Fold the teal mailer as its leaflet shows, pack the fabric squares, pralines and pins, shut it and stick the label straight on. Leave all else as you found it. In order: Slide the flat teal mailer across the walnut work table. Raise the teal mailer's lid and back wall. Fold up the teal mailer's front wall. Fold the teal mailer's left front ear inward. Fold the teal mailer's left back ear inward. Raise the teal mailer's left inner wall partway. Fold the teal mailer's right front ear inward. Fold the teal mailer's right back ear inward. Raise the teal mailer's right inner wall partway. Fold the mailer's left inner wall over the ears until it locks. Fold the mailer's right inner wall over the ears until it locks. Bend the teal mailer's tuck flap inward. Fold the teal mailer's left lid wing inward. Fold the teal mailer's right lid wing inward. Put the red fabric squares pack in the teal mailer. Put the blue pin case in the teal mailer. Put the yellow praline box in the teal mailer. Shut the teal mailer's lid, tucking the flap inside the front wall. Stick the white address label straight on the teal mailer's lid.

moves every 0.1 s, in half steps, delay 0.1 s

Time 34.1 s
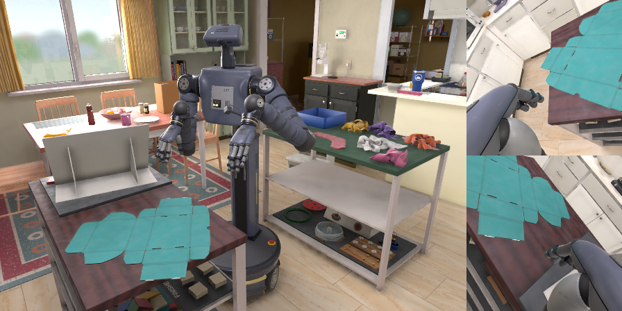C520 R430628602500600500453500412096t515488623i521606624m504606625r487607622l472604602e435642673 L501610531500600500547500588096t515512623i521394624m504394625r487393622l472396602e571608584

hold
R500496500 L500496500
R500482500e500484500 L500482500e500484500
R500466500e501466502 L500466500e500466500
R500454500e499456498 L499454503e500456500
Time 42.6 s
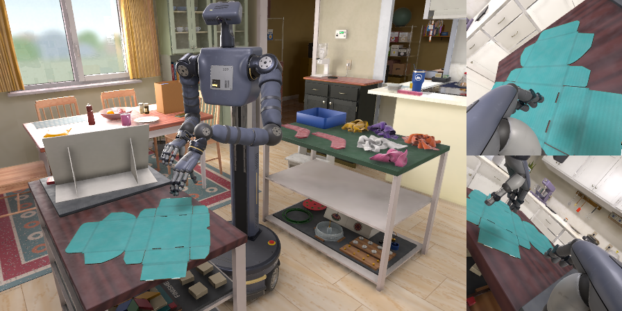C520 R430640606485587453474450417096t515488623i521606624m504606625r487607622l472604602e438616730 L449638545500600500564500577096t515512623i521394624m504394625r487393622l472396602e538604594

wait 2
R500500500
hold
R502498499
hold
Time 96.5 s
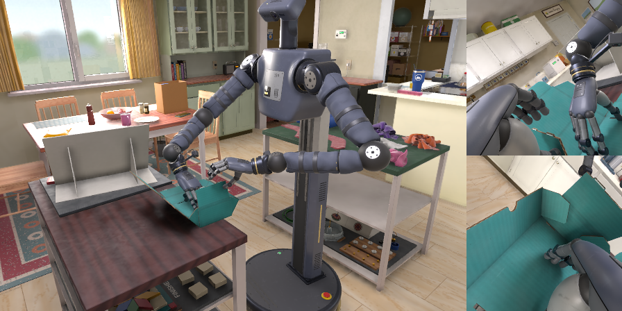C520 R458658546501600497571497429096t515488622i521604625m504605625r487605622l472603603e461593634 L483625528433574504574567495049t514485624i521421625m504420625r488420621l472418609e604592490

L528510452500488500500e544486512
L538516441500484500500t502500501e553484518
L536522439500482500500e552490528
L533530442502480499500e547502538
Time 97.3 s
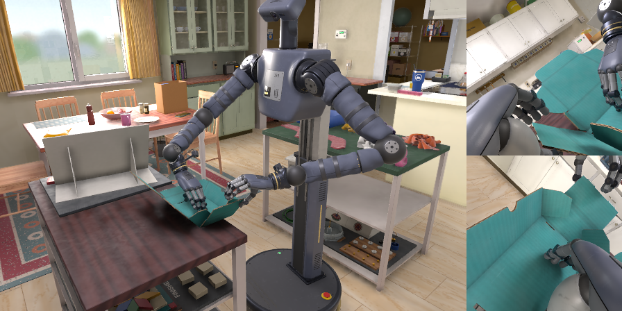C520 R458658546501600497571497429096t515488622i521604625m504605625r487605622l472603603e461594634 L498636506434574487573567515049t516485625i521421625m504420625r488420621l472418609e621591502

L501516487
L495506496499498498500
hold
Rt500506501m500494501
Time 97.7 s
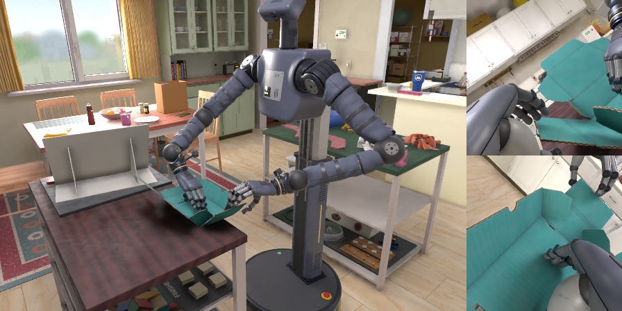C520 R458658546501600497571497429096t515488622i521604625m504605625r487605622l472603603e461594634 L500639504435574484572567518049t515485624i521421625m504421625r488420621l472418609e623593507

L496502498
hold
R497528507499502496500t500505501l500501500 L499500496t500505500i500495500m500495500r500495500l500495500
R495512503499508496500t500504501i500502500m500496502r500502500l500502499 L513492491t500513500i500487500m500487500r500487500l501490499
R494496499499516496500 L524486489t500513500
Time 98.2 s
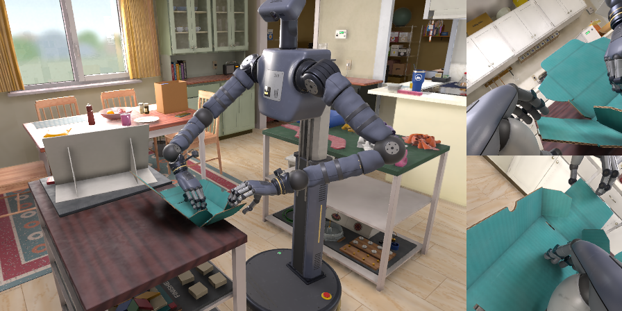C520 R458658546501600497570497428096t515488622i521604625m504605625r487605622l472603603e461594634 L501638503435574484572567518054t515487624i521418626m504418625r488418622l472415610e623593507

R493480493499520496500m499496502e492494517 L516488492
R494470492499520498500t501501501m499500501e488488515 Ll500497499
R497478495t500497501m500504499
Rt500496500m500504498
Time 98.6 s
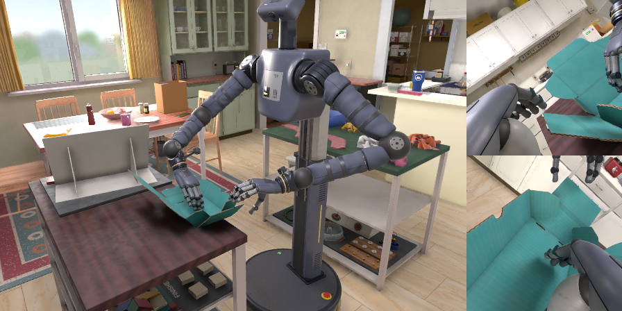C520 R456654544502600497560496420096t515491623i521604625m503602627r487607622l472605602e459593637 L503636502435574484572567518076t515499624i521408626m504408625r488408621l473407608e627588505

L500502500
hold
Rm500501500
hold
L502500503
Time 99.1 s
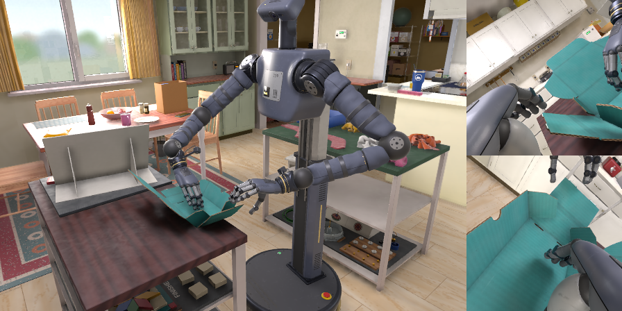C520 R456654544502600497559496420096t515488623i521604625m504606625r487607622l472605602e459592638 L504636502435574484572567518076t515499624i521408625m504408625r488408621l473406607e627588505

L505500504
R500500500
hold
hold
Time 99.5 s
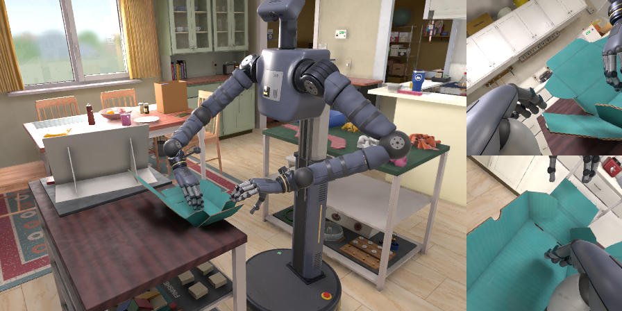C520 R456654544502600497560496420096t515488623i521604625m504606625r487607622l472605602e459592638 L504636502435574484572567518076t515499624i521408625m504408625r488408621l473406607e627588506

R505486535494516499500t500510502i500495501m500495500r500495500l500496502 L491486501489512488500e485470452
R511472570489530498500t500517502i500488501m500488500r500488500l500491505 L482470502479524476500e461434399
R512466586487534499500t500516501m500488500r500488500 L480468506478526474500
R513466585486534500500t500512500i500493499m500488500r500488500l500494503 L484474508481524475500
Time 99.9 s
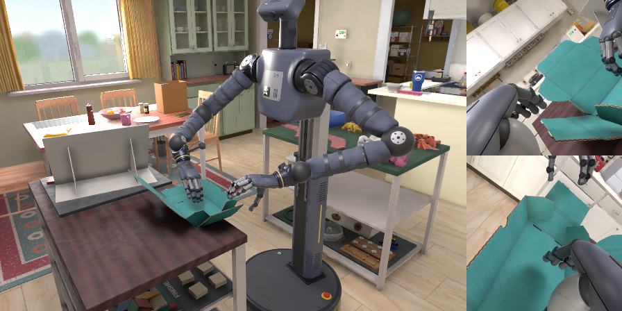C520 R458650554502600491547491412083t515499625i521595627m504598625r487599622l472599605e459593650 L502633502442580483580559503076t515499624i521408625m504408625r488408621l473406607e623581495

R514466582484534498500t500510500i500493499m500488500r500488500l501491503 L484478508482522476500
R517470580486534497500i500490500m500488500r500488500l501489503 L481482511484520477500
R520480580486536497500t500507500i500489500m500490500r500490500l501490502 L476486514486520478500
R523492581484536498500i500496500m500495500r500495500l500494500 L470490520486522478500
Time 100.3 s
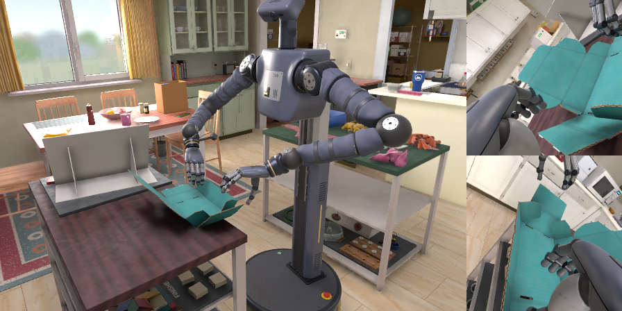C520 R461642571499598480522480405058t515511625i521585626m504584625r487584622l473587609e465590678 L498628504454587480589543483076t515499624i521408625m504408625r488408621l473406607e611568479

R529506579483536499500i500496500m500497500r500497500l500496500 L467498527487522477500
R534518576482536498500t500504500 L463510532489524476500
R533528567483536497500t500501500 L455528537489528473500
R526532557484532498500t500505499i500497499m500498499 L447544543491534472500
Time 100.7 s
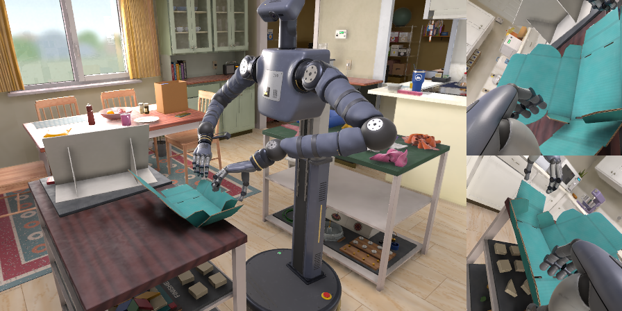C520 R467644588493594468495467406049t515515625i521580626m504580625r487580622l473582609e480586700 L491630510467592479590524464076t515499624i521408625m504408625r488408621l473406607e598569474

R518536541486526497500t500498500i500500499m500499500 L442554546494538473500
R509538528491522497500t500498500i500501500 L439558546498540475500
R500538514493520497500m500501500 L440562547504540478500
R497538507496516498500 L449564549507540481500
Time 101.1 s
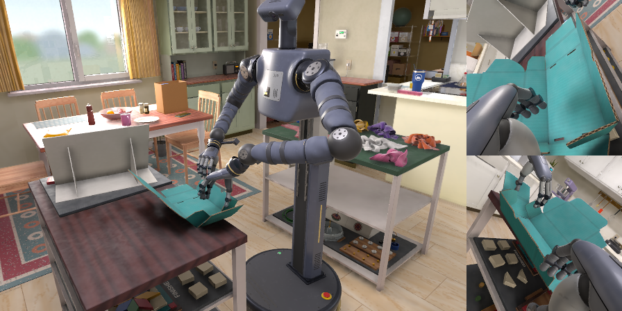C520 R470651596488591461476459412049t515515624i521579625m504579625r487580622l473582609e499589708 L479643521480597483578505438076t515499624i521408625m504408625r488408621l473406607e575575473

R498524501 L462564547507538486500
R500508500500502500500 L471562543509534489500
L483548526506520494500
L497530509
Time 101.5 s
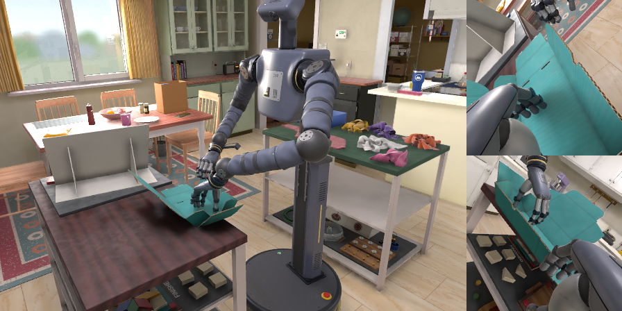C520 R470655596487591460471458414050t515515624i521580626m504580625r487580622l473582609e505593707 L471657531488599493560502420076t515499624i521408625m504408625r488408621l473406607e554578477

L504520502
L506526498502500499500i500499500
Lt501498501
L505528497t502497501i501498500
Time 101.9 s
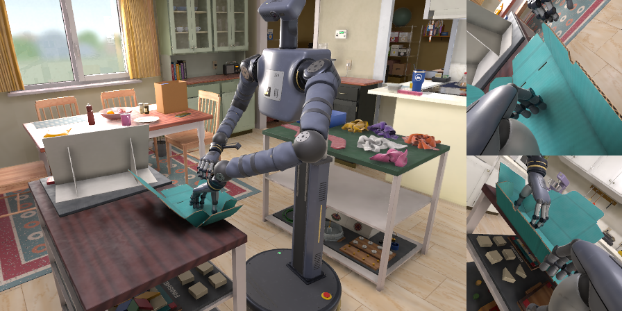C520 R470655596486591460471457414050t515515624i521580626m504580625r487580622l473582609e505593707 L470658531487599493559502419077t514501624i520409625m504408625r488408621l473406607e552579479

Li501497500
Lt502496501
Lt502495501i501496500
Lt502495501i501496500
R493502497 Lt503494501i501495500
R492502496
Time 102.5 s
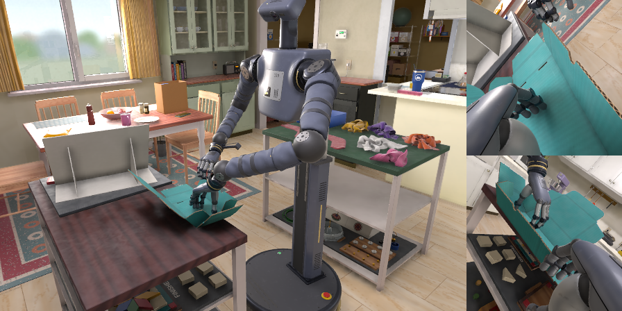C520 R470655596486591460471458414050t515515624i521580626m504580625r487580622l473582609e505593707 L470658531487599493559502419077t514501624i521409626m504408625r488408621l473406607e551579479

hold
R495500496 Lt503494501i501495499
hold
L506528498t503493501i501494499
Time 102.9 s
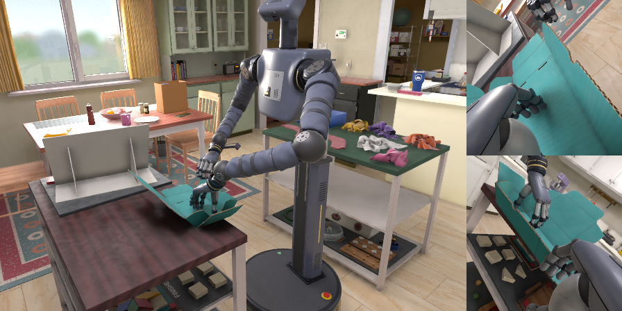C520 R470655596486591460472458414050t515515624i521580626m504580625r487580622l473582609e505594707 L470658531487599493559502419077t514500624i521408626m504408625r488408621l473406607e552579479

R498502497500502500500
R504500492500506500500 Li501497500
R501500487503510498500 Lt503492501
R479498476509506496500 Li501498500
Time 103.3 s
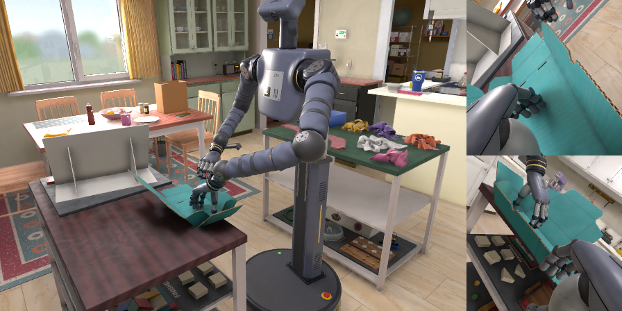C520 R470655595485591460469458415050t515515624i521580626m504580625r487580622l473582609e508595706 L470658531488599492559501419078t515500624i521406625m504408625r488408621l473406607e551579479

R459496467514500496500
R453496462517494493500m500501501 Lt504492501
R453498459519488492500 Lt504492501i502500500
R458498456521480491500m501505502 Lt502492501i501503501m500501500
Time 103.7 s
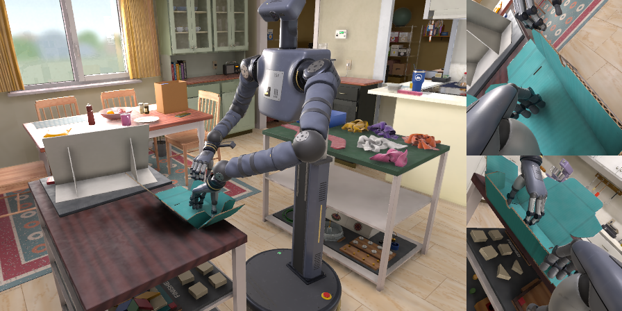C520 R463653589488594469468467411048t515515624i521580626m503575624r487580622l473582609e503600700 L470658531487599492559501420082t514503624i520405625m504408625r488408621l473406607e551579479

R461492456520474494500m501504501 Lt502488501i501506501m500502500
R470488462517470496500m501504501e413482457 Lt502486501i501508501m500503500
R478490464512468497500
R485492467508466497500m501503500 Li501507501
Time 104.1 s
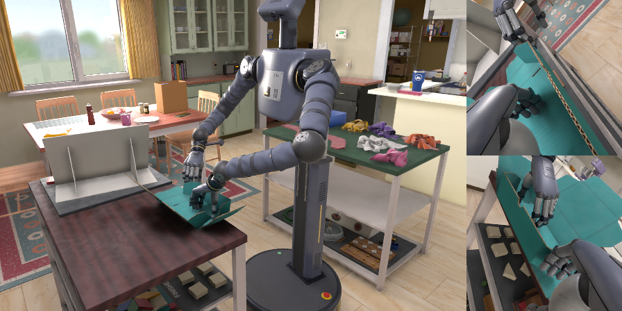C520 R456651581497598480486480403050t515515624i521580626m504579626r487580622l473582609e483597691 L470658531487599493559502419081t513504624i520405625m504410625r488408621l473406607e551579479

R489496469504464499500 Lt502487501i501506501
R492498470502466499500 Lt502488501m500499500
R498498468499466498500m500499500 Lt502489501i501505501
R505498465499466498500i501504500m499498500 Lt503490501
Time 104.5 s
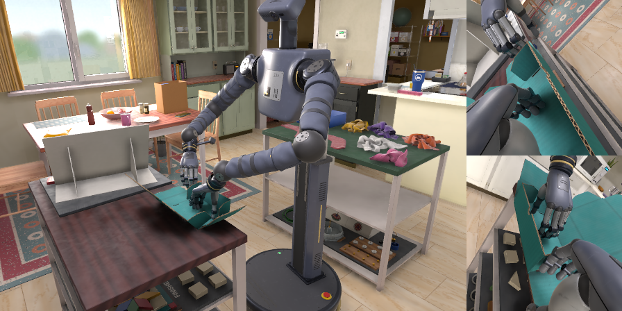C520 R455650575502599483512483402050t515514624i520576625m505582626r487580622l473582609e471594682 L470658531487599492559502419081t512503624i519405625m504410625r488408621l473406607e552579479

R513500465500466500500i501505500
R524502467500468500500
R530502473502474499500
R519502485502486499500i501503500
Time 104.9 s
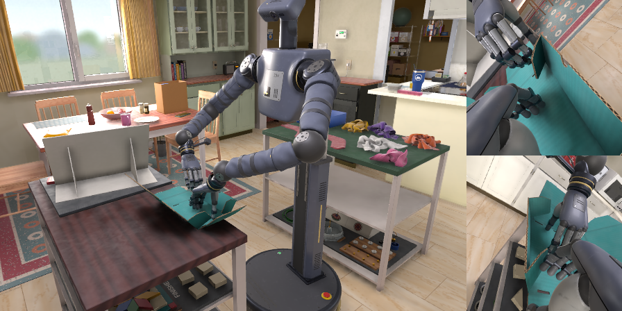C520 R459650569506598484536483408050t515514624i521579625m504580626r487580622l473582609e467595673 L470658531487599493559502419081t512503624i519405625m504410625r488408621l473406607e552579479

R496502498500500500500
R469500511500516500500
R452498525500528500500
R455498537500534500500i500499500
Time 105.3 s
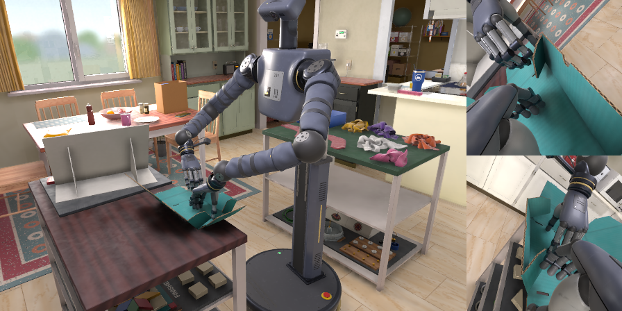C520 R457650569505599484532483407052t515514624i522582625m504580626r487580622l473582609e467595672 L470658531487599492559502419081t512503624i519405625m504410625r488408621l473406607e551579479

R465496533498536497500
R460494508496536493500i499498500
R450496483495536489500
R443498473493540486500
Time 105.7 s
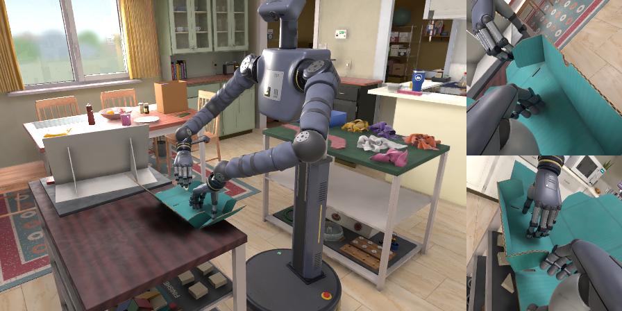C520 R448648574504598480505480402051t515514624i521580625m504580626r487580622l473582609e469593680 L470658531487599492559502419081t512503624i519405625m504410625r488408621l473406607e552579479

R440498475492544484500
R438498479492546484500
R438498479490546485500
R438496479490544485500
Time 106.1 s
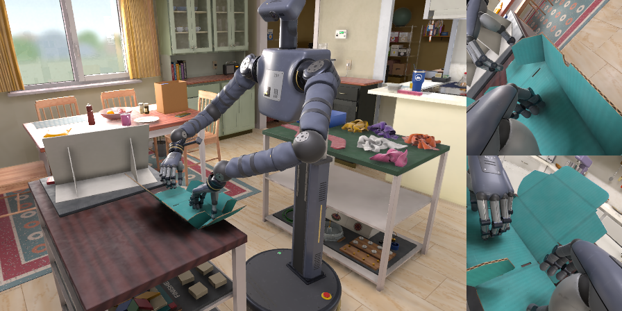C520 R436647568508596472470476408051t515514624i521580625m504580626r487580622l473582609e470597676 L470658531487599492559502419081t512503624i519405625m504410625r488408621l473406607e552579479

R441496480490542485500
R448500480491540487500
R459506482494534487500
R472516483495528489500
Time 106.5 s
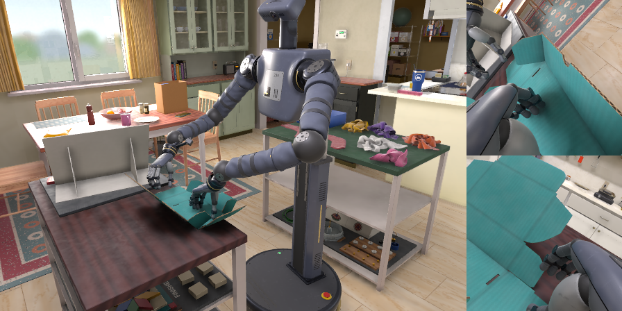C520 R424646564508592463441474424051t515514624i521580625m504580626r487580622l473582609e473601670 L470658531487599493559502419081t512503624i519405625m504410625r488408621l473406607e552579479

R485524481496526491500
R502528482497520492500
R513528484498516494500
R520524484499514496500
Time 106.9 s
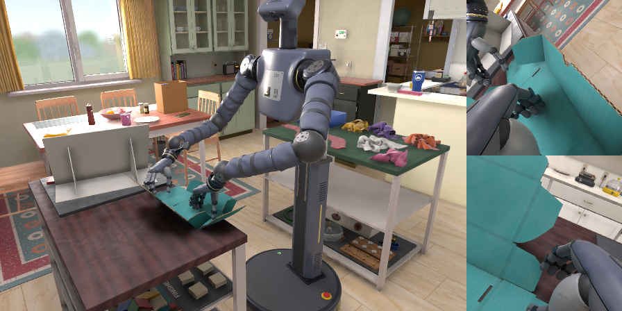C520 R422650560508591458427477436051t515514624i521580625m504580626r487580622l473582609e478607663 L470658531487599492559502419081t512503624i519405625m504410625r488408621l473406607e552579479

R528518491
R529510514505494504500
R528502532509482513500
R531498528514476517500
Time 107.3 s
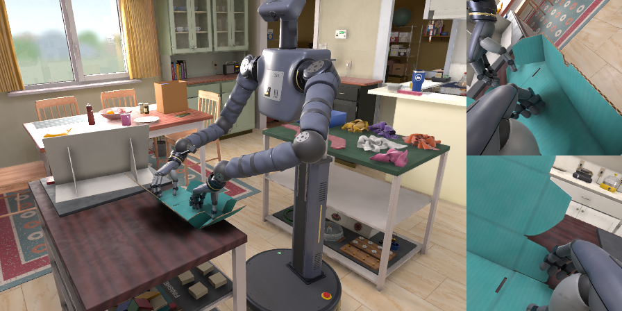C520 R429653561506592460426477436051t515514624i521580625m504580626r487580622l473582609e484611663 L470658531487599492559502419081t512503624i519405625m504410625r488408621l473406607e551579479

R533498514516474516500
R529496500516472516500
R524496493516472516500
R521498488517472515500
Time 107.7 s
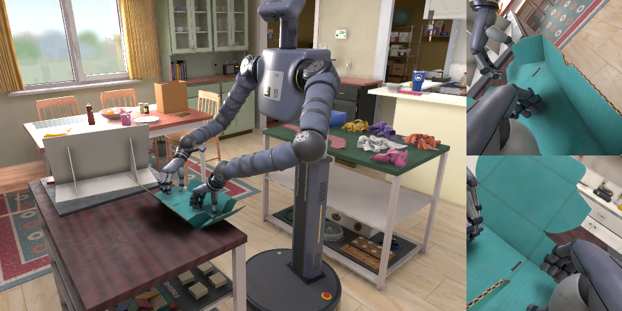C520 R436652565500596471444476420051t515514624i521580625m504580626r487580622l473582609e482607670 L470658531487599492559502419081t512503624i519405625m504410625r488408621l473406607e551579479

R517496486516470513500
R513496484512468511500
R509498482510466508500
R507500478508464504500
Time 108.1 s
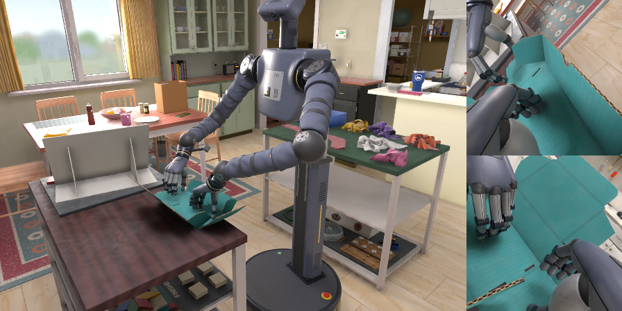C520 R440651562495598481467481408051t515514624i521580625m504580626r487580622l473582609e475603669 L470658531487599492559502419081t512503624i519405625m504410625r488408621l473406607e551579479

R504500473504464502500
R503502464500466500500
R503502462499470498500
R501500476500482500500
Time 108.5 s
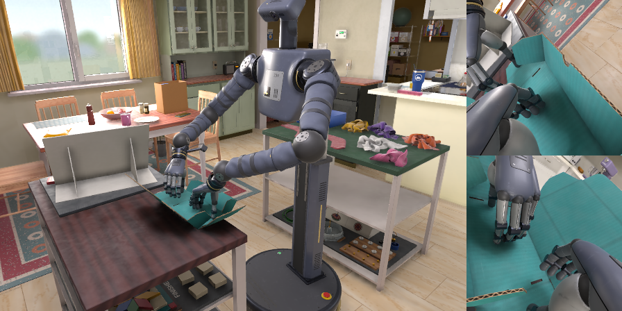C520 R442651556498598483493483402051t515514624i521580625m504580626r487580622l473582609e467598664 L470658531487599492559502419081t512503624i519405625m504410625r488408621l473406607e551579479

R498500497500496500500e490492499
R500498522499504498500
R502496539499506498500
R504496545502508499500
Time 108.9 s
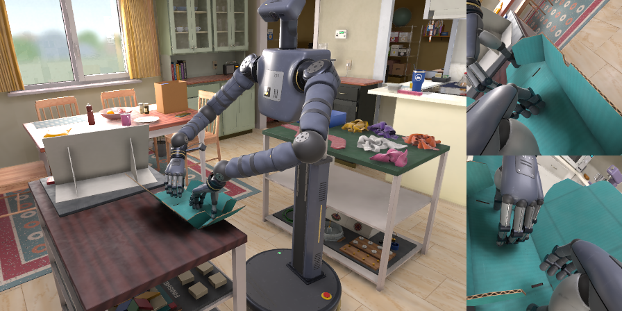C520 R443650558499598482496482402051t515514624i521580625m504580626r487580622l473582609e464596663 L470658531487599492559502419081t512503624i519405625m504410625r488408621l473406607e551579479

R505494543502508499500
R503494541500508500500
R503496537500506500500
R499498520
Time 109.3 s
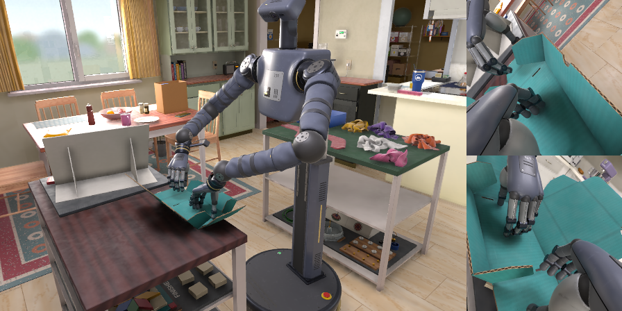C520 R444648568498598483490482402051t515514624i521580625m504580626r487580622l473582609e467594674 L470658531487599492559502419081t512503624i519405625m504410625r488408621l473406607e551579479

hold
hold
hold
hold
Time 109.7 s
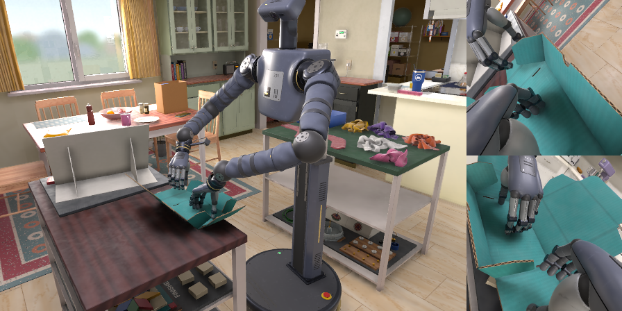C520 R444648569498598483490482402051t515514624i521580625m504580626r487580622l473582609e467594677 L470658531487599492559502419081t512503624i519405625m504410625r488408621l473406607e551579479

hold
R499504498
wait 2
R462498482493518490500
R424496466488536482500
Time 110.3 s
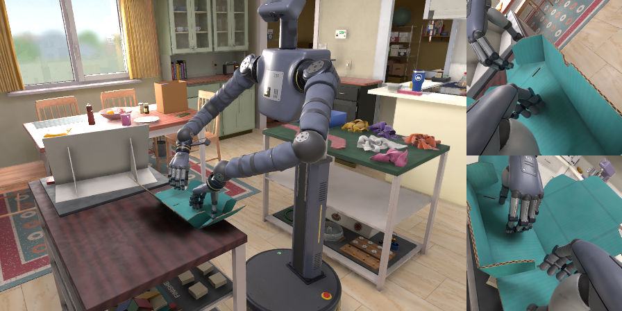C520 R444648569499598482488482402051t515514624i521580625m504580626r487580622l473582609e468594677 L470658531487599492559502419081t512503624i519405625m504410625r488408621l473406607e551579479

R410494462486542478500
R411494461486544478500
R418500464487540480500
R429506466488536482500
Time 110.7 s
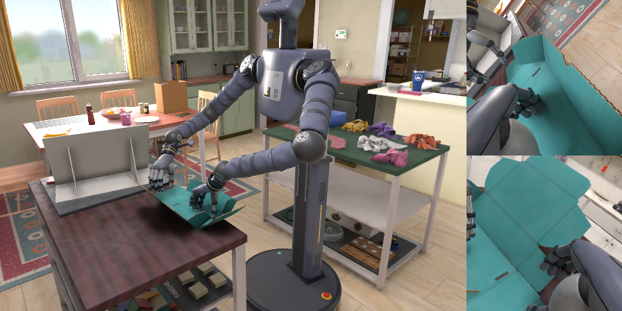C520 R425646560507595470455477414051t515514624i521580625m504580626r487580622l473582609e467597668 L470658531487599492559502419081t512503624i519405625m504410625r488408621l473406607e551579479

R448516470490530485500
R471526474494524487500
R492532477496518491500
R510532479496516493500
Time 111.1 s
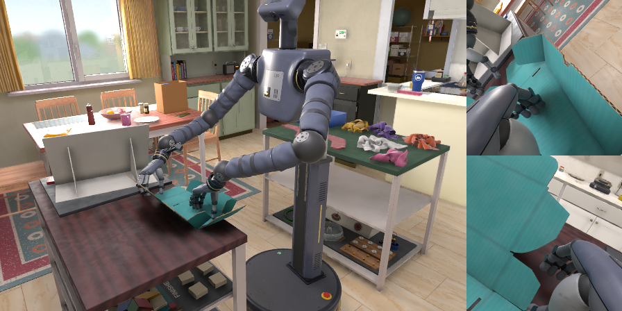C520 R416650554511592462435478427051t515514624i521580625m504580626r487580622l473582609e467600658 L470658531487599492559502419081t512503624i519405625m504410625r488408621l473406607e551579479

R524528482496512493500
R531520489498508497500
R529510512502498503500
R529502533504486509500
